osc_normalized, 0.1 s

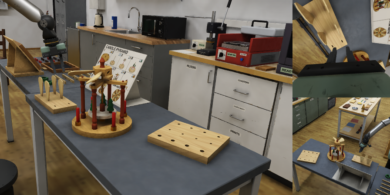R 364 -453 185, 17 -15 -98, 94 -28 20, 30. Base. Camera -87 -1744 494, 58 75 -31, 80 -60 5

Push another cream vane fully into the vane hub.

[0.022, 0.041, -0.022, 0.042, 0.046, 0.098, 0.45, 0.000, 0.000, 0.000]
